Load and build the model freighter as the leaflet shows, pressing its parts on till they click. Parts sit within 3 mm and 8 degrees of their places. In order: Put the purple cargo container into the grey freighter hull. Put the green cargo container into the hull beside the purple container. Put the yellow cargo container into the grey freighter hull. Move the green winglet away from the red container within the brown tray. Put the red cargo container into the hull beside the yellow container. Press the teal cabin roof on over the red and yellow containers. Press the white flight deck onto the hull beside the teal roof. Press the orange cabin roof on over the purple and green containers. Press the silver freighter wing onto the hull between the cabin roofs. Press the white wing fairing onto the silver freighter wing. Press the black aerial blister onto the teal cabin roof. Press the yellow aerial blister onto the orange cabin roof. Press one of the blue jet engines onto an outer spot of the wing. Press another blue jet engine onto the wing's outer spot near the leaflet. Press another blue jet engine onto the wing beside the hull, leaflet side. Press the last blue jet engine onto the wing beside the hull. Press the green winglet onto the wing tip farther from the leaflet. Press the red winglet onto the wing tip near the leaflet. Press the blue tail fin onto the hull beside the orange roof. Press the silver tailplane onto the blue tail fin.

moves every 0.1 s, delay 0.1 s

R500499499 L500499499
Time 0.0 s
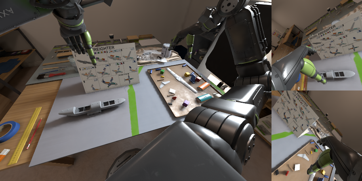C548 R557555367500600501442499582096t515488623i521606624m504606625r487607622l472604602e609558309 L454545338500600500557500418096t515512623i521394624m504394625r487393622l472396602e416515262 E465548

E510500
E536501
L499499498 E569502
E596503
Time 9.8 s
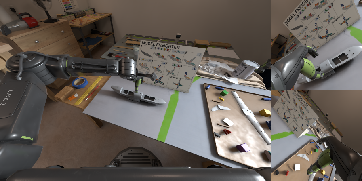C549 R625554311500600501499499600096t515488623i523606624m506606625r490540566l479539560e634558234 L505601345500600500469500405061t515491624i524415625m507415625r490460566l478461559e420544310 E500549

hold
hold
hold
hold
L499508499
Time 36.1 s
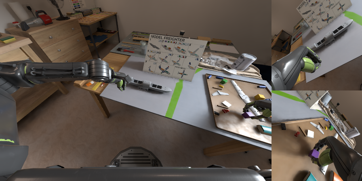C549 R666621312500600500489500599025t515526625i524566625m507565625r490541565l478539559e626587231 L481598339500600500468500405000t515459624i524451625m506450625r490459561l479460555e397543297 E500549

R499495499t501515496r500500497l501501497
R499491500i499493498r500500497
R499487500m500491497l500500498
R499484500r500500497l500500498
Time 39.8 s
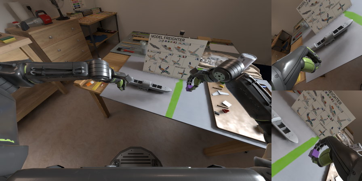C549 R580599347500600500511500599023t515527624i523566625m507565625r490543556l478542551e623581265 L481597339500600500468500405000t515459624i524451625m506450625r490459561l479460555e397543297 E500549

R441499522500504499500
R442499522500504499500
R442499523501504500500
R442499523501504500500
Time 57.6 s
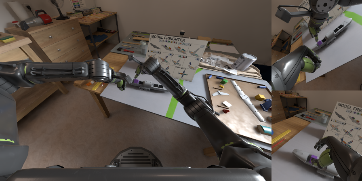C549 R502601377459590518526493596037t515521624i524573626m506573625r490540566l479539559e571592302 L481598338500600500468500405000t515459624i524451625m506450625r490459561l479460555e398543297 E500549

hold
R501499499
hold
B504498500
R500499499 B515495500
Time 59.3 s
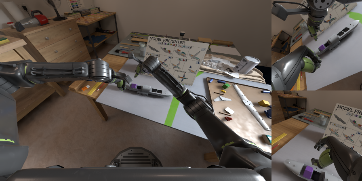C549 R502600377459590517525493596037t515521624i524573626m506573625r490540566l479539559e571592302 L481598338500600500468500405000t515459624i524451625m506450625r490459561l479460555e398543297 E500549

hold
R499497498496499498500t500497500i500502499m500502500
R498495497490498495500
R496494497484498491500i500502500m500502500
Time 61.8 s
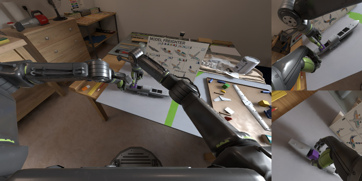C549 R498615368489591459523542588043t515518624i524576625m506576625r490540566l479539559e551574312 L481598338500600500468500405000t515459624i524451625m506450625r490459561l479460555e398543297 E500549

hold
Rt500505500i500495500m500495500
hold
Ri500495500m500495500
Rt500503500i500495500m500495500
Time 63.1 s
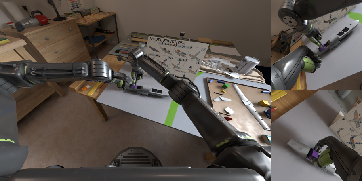C549 R498615368489591459523542588025t515525624i523565625m507566625r490540564l479539558e551574312 L481598338500600500468500405000t515459624i524451625m506450625r490459561l479460555e398543297 E500549

Rt501511498i500495499r500500497
R501499498i499494498l501500498
Rt500508499r500500497l500500498
Rt500509498i500497500m500495499l500500498
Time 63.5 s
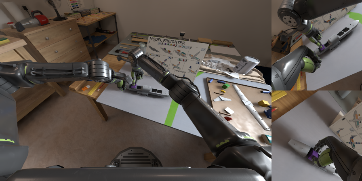C549 R498615368489591459523542588020t515528624i523562624m506564625r490540561l479539555e551574312 L481598338500600500468500405000t515459624i524451625m506450625r490459561l479460555e398543297 E500549

Rt500510498i500497500r500501497l500500498
Rt500505499i500499500m500498499r500500499l500500499
Rt500500499i500500499m500500499r500500501l500500501
Rt500498500i500503500m500503500
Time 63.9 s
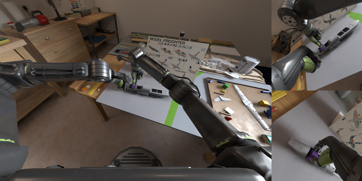C549 R498615368489591459523542588020t515527624i523561625m507564625r490540559l479539553e551574312 L481598338500600500468500405000t515459624i524451625m506450625r490459561l479460555e398543297 E500549

Rt500496500i500505500m500505500
Rt500490500i500513500m500512500r500500502l501500502
Rt500485500i500516500m500513500l500500503
Rt500491500i500514500m500510500r500500502
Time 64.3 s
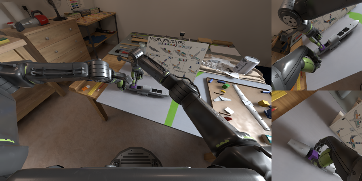C549 R498615368489591459523542588037t515520624i523571625m507573625r491540561l479539555e551574312 L481598338500600500468500405000t515459624i524451625m506450625r490459561l479460555e398543297 E500549

Ri500506500r500500502l500500503
Rr500500502
Ri500500501r500500502
R501499499501500500500r500500502l500500501
R500499498503500499500t500501500r500500502
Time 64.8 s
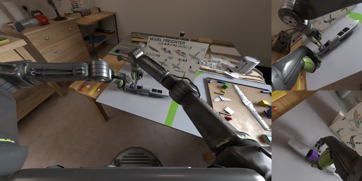C549 R498615368489591459523542588052t515513624i523580625m507580625r491540564l479539559e551574312 L481598338500600500468500405000t515459624i524451625m506450625r490459561l479460555e398543297 E500549

R500499498504500499500
R501499498504500499500
R501499497504500499500
R500499497505500499500
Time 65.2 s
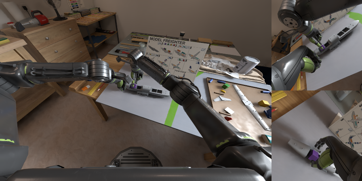C549 R498615368491593464523537590051t515514624i523580626m507580625r491540566l478539560e552575311 L481598338500600500468500405000t515459624i524451625m506450625r490459561l479460555e398543297 E500549

R500499497505500499500
R500499497504500499500
R501499498504500499500
R501499498504500499500
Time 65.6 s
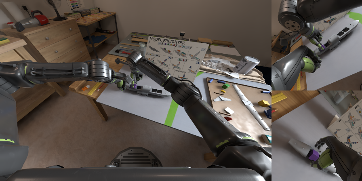C549 R497616367492595470524531592051t515514624i523580626m507580625r491540566l478539560e554577311 L481598338500600500468500405000t515459624i524451625m506450625r490459561l479460555e398543297 E500549

R501499498504500499500
R500499497504500499500
R500500497504500499500
R500500498504500499500
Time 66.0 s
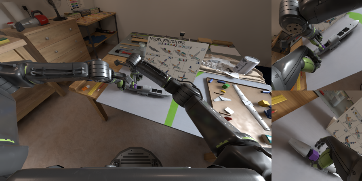C549 R497616367494597476525524594051t515514624i523580626m507580625r491540566l478539560e556578310 L481598338500600500468500405000t515459624i524451625m506450625r490459561l479460555e398543297 E500549

R500499498504499499500
R501499498504500499500
R501500498504500499500
R500500497504500499500
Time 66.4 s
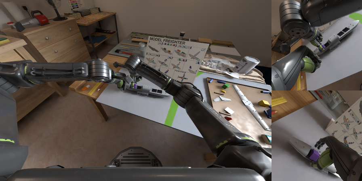C549 R497616366496598482525518595051t515514624i523580626m507580625r491540566l478539560e557579310 L481598338500600500468500405000t515459624i524451625m506450625r490459561l479460555e398543297 E500549

R500500497504500499500
R501500498503500499500
R501500498503500499500
R500500498503500500500
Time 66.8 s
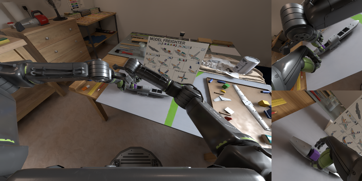C549 R497616366497599488525512596051t515514624i523580626m507580625r491540566l478539560e558580309 L481598338500600500468500405000t515459624i524451625m506450625r490459561l479460555e398543297 E500549

R500500498503500500500
hold
hold
hold
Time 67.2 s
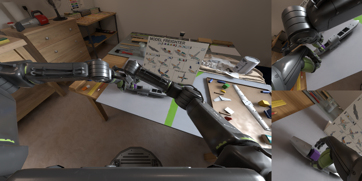C549 R497617366498600492525509596051t515514624i523580626m507580625r491540566l478539560e559581309 L481598338500600500468500405000t515459624i524451625m506450625r490459561l479460555e398543297 E500549

hold
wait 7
L501499491
L502499481
L503499474
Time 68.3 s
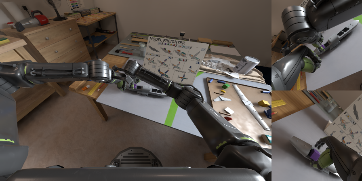C549 R497617366498600492525509596051t515514624i523580626m507580625r491540566l478539560e559581309 L481598337500600500468500405000t515459624i524451625m506450625r490459561l479460555e398543297 E500549

L503499471
R500499498501500500500 L503499474
R500499498502500499500 L502499480
R501499498503500499500 L502499489
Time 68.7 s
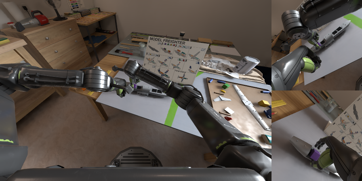C549 R497617365498600492525508597051t515514624i523580626m507580625r491540566l478539560e559581309 L482598326500600500469501405000t515459624i524451625m506450625r490459561l479460555e397543296 E500549

R500499498503500499500
R500500498503500499500
R500500498503499500500e503498501
R501499498503500500500e504498501
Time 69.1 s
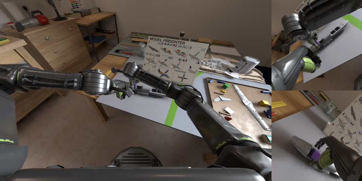C549 R497617365499600496525504597051t515514624i523580626m507580625r491540566l478539560e559582309 L482598323500600500469500405000t515459624i524451625m506450625r490459561l479460555e397543296 E500549

R501498498502500499500
R500499498501500499500
R500499499
hold
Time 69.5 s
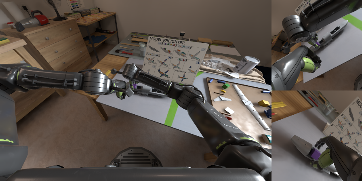C549 R497617365500600500525500597051t515514624i523580626m507580625r491540566l478539560e560581309 L482598323500600500468500405000t515459624i524451625m506450625r490459561l479460555e397543296 E500549

hold
hold
R501499499
hold
L502499499
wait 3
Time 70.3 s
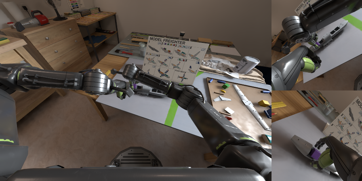C549 R497617365500600499525500597051t515514624i523580626m507580625r491540566l478539560e560581309 L482598323500600500468500405000t515459624i524451625m506450625r490459561l479460555e397543297 E500549

Rt500505501i500495500m500496501
hold
Rt500505500i500495500m500495500
Rt500505500i500494500m500494500
Rt500505500i500494500m500494500
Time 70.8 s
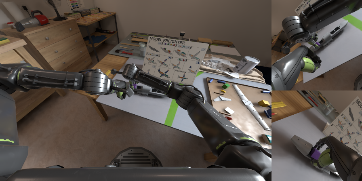C549 R497617365500600500525500597041t515519625i523575626m507575625r491540566l478539560e560581309 L482598323500600500468500405000t515459624i524451625m506450625r490459561l479460555e397543297 E500549

Rt500500499i500499500m500499500
Rt500505499i500499499m499499499
Rt501510498i500497499m499497498r500500497l501501498
Rt501511498i500495499m500495498
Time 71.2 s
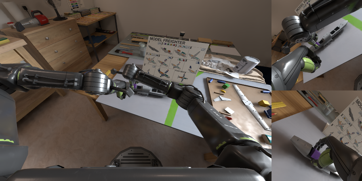C549 R497617365500600500525500597038t515520624i524573625m506573625r491540566l479539559e560581309 L482598323500600500468500405000t515459624i524451625m506450625r490459561l479460555e397543297 E500549

Rt501511498i499494499m500494499r500500497l501500497
Ri499493499r500500497l500500498
Rl500500498
Rr499500497l500500498
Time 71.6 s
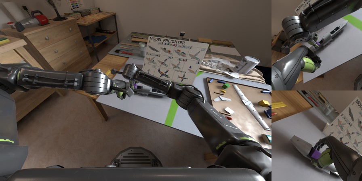C549 R497617365500600500525500597036t515522624i523572625m506572625r491540561l479540556e560581309 L482598323500600500468500405000t515459624i524451625m506450625r490459561l479460555e397543297 E500549

Rt500505499i500497499m500497499r500500499l500500499
Rt500501500i500501500m500501500r500500501l500500501
Rt500498500i500503500m500502500
Rt500498500m500503500
hold
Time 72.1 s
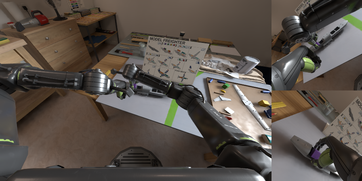C549 R497617365500600500525500597039t515520624i524574625m506574625r491540561l479540556e560581309 L482598323500600500468500405000t515459624i524451625m506450625r490459561l479460555e397543297 E500549

Rm500501500
R501498500499500501500
R501498500495500502500
R501497500495500501500r500500501l500500501
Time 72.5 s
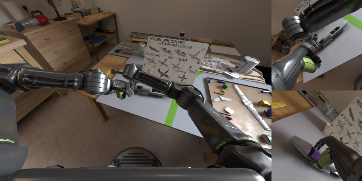C549 R497617365500600499525501597041t515519624i523575625m506575625r490540561l479540556e560581309 L482598323500600500468500405000t515459624i524451625m506450625r490459561l479460555e397543297 E500549

R501498500497500501500r500500502
Rl500500501
R501499499500500500500r500500502l500500502
Rt500499500r500500502
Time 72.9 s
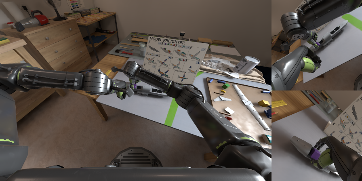C549 R497617365498600493525507597041t515519624i523575625m506575625r491540563l478540557e559581309 L482598323500600500468500405000t515459624i524451625m506450625r490459561l479460555e397543297 E500549

Rt500504500i500495500m500495500r500500503l501499502
hold
Rt500504500i500495500m500498500
Rt500502500i500499500
